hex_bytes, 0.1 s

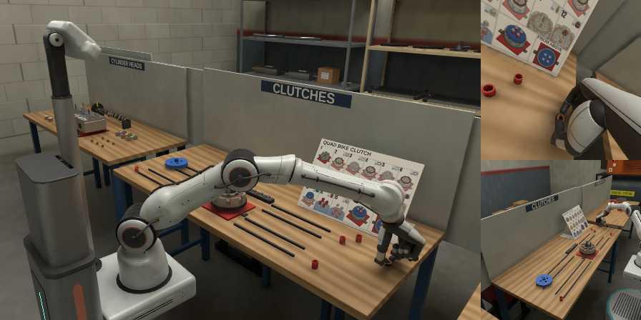R 487 744 1020, -12 99 -6, 85 14 50, 6, tips 25 46 155, 25 86 156, 9 62 97, -14 59 86, -30 57 78. Base. Camera 755, 1 36 93, 100 -2 0

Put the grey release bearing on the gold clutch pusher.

90D78B7D07FD7FF7E9FFF8008008008008008008008067F27FA8047EE7F680F7EB800800800
